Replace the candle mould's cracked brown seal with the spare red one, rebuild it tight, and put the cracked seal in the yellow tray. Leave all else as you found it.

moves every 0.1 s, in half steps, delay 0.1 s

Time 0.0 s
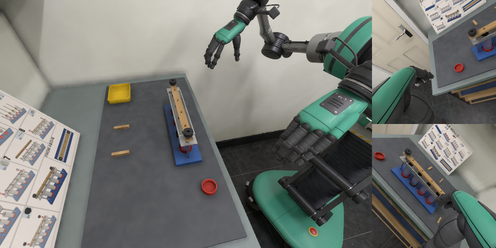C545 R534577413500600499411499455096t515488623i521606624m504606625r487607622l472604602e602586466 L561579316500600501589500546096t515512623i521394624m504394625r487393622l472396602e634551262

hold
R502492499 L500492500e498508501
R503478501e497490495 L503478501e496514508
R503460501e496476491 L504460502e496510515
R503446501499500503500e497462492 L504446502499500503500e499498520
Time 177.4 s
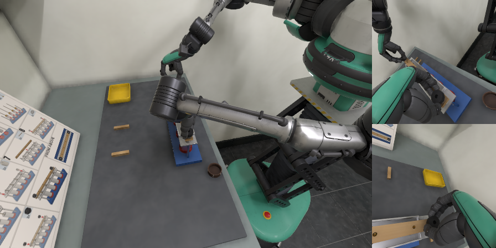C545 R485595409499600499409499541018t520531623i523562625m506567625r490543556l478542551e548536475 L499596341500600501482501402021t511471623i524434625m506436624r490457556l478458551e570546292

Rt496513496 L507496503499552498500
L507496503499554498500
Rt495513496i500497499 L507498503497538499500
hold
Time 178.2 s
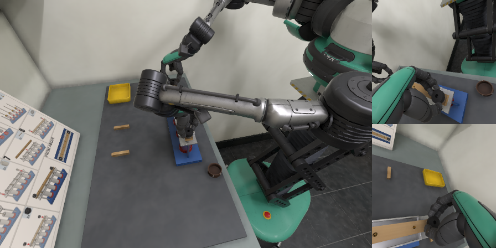C545 R485595409499600499409500541019t518531624i524562624m506567625r490543556l478542551e548536475 L499595341500600501449501414021t514471624i524433625m506436624r490457556l478458551e564545306

R504496509t499501500i500499500m500499500 L507494500t500499500i500501500m500501500
R503488508t500499500i500501500m500501500 L507486500t500501500i500499500m500499500
R503478505500500500500i500502500m499501500 L506476498t500501500i500498500m500498500
R506460501t499499500i500502500m500502500 L505460497t501501500i500498500m500498500
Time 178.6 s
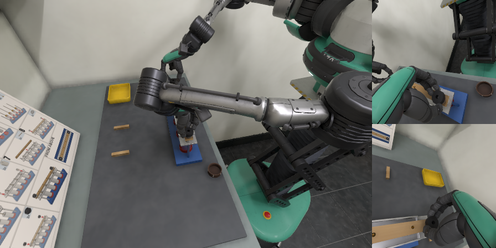C545 R485594410499600499409500542023t520528624i524563625m506568625r490543556l478542551e549536475 L500594341500600500448500414025t513473624i524432625m506435625r490457556l478458551e564545306

R507448493500496500500t499499500i500502500m500503500 L506448491500494500500t501503500i500497500m500497500e504472481
R514452474500490500500t498492500i500509500m500508500r500499502l500499501 L510446469500480500500t501509500i500492500m500491500r500502503l500501501
R522462449500482500500t497486500i500515500m500513500r500498506l501498505 L515454444500462500500t501510500i500492500m500490501r500502507l501502505
R534476425502474499500t497485500i500516500m500512500r500499505l500499504 L524466417500444500500i500495500r500502506l500501504
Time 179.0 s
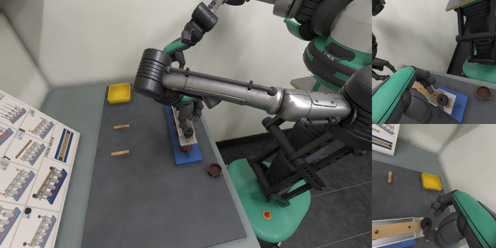C545 R487585407499600499407499537034t518523624i524570625m506574625r490542557l478541552e549533475 L501584338500600500456500410036t514479624i524426625m506428624r490459558l478459552e566540301

R541486407502470499500m500507500r500499503l500499503e479488461 L530470401500432500500r500500502l500501503
R547492401500466500500r500500502l500500502e478488457 L533474391502426499500r500500502l501502503
R550492402500466500500r500500502e479486454 L534474393502424499500m500499500r500500502l501501503
R548492403500466500500r500500502l501500502 L533476394500424500500r500501503
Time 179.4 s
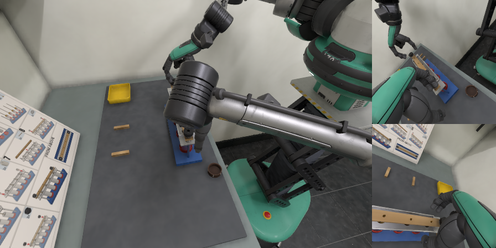C545 R495583389499600499401499517057t516511624i524583625m506583625r490541562l478540556e545531469 L507579318500600500501500400045t515484624i524423625m506423625r490460563l479462557e580539277

R545492402500466500500r500500502 L533474394500426500500r500500502
R545494402500464500500r500500502l500500502 L533474394500426500500r500500502l500500501e604486440
R545492402497464499500r500500502l500500502e484492443 L531474392500426500500l500500501
R545492402497466499500 L530476398500428500500l500500501
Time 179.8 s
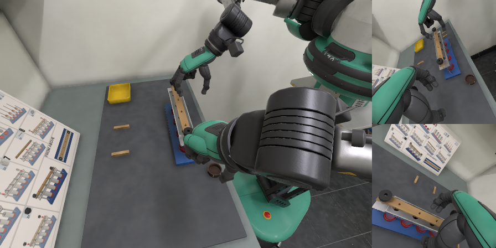C545 R504581369499600500400499493058t515510624i524583625m506583625r490541564l478540558e541530458 L513574297500600500551500414046t515484624i524423625m506423625r490460566l479461559e601538262

R545490402498468501500r500499501 L529478406500434500500
R545496402500474500500 L523484430499450498500
R544500403500482500500e492496419 L512488453499468498500
R539512407e495500414 L504494478500484500500
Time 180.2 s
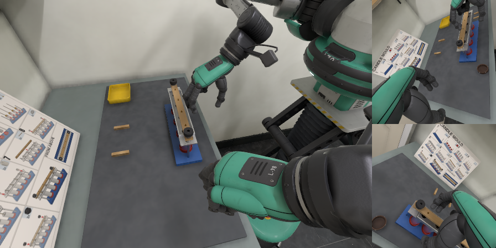C545 R513580350499600500404499473058t515510624i524583625m506583625r490540566l478539559e538529445 L519570280500600500581500441046t515484624i524423625m506423625r490460566l479461559e617536256

R534526415498496501500e499508416
R528548431e500524432
R522568449e502532448
R513584469e501538466
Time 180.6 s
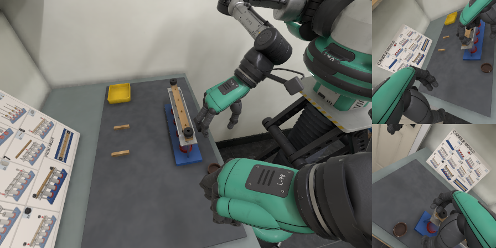C545 R520587333499600500405499470058t515510624i524583625m506583625r490540566l478539559e538530428 L519570278500600501584500445046t515484624i524423625m506423625r490460566l479461559e619536256

R508588483e501542473
R503590493e501544483
R502590499e501544487
R500584500e503542493
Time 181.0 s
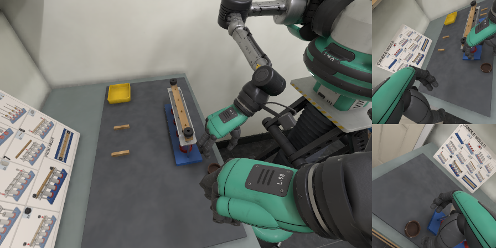C545 R521605330499600499404499470058t515510624i524583625m506583625r490540566l478539559e538538422 L519570278500600500584500445046t515484624i524423625m506423625r490460566l479461559e619536256

R502578499e504540492
R500558500e504528495
R501540502
R500518500
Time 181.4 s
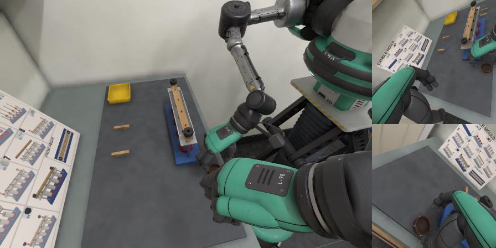C545 R521619330499600499405499470058t515510624i524583625m506583625r490540566l478539559e539546420 L519570278500600500584500445046t515484624i524423625m506423625r490460566l479461559e619536256

hold
hold
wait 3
R499498498
hold
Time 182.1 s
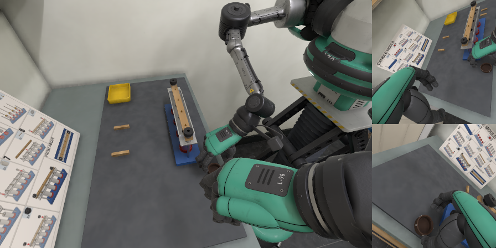C545 R521620330499600499404499470058t515510624i524583625m506583625r490540566l478539559e539547420 L519570278500600500583500445046t515484624i524423625m506423625r490460566l479461559e619536256

hold
R500500500
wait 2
R501506502t500501500i499499500m500499500
R501514502
R502524503
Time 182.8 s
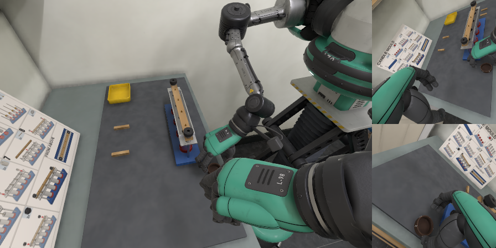C545 R521621330499600499405499470057t515511624i524583625m506583625r490540566l478539559e539547419 L519570278500600500583500445046t515484624i524423625m506423625r490460566l479461559e619536256

R502530503502502499500
R502528503
R501520502
R501512502
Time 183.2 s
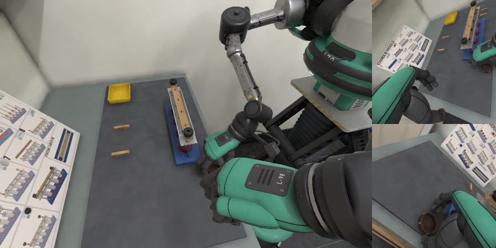C545 R521626330500600500404500471056t515511624i523582625m506583625r490540566l478539559e540550419 L519570278500600500584500445046t515484624i524423625m506423625r490460566l479461559e619536256

hold
hold
hold
R500498500t500506500i500494500m500495500
Rt500511500i500489500m500489500
